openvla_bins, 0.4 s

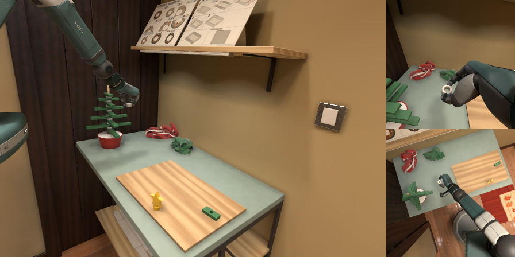R -310 -120 1025, -28 63 72, 91 -5 40, 12, tips 15 28 124, 15 64 125, 7 45 63. Base. Camera 520, 8 -95 -30

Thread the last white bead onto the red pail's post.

83 75 161 131 102 120 0 128 128 128 128 128 128 128 128 128 128 128 128
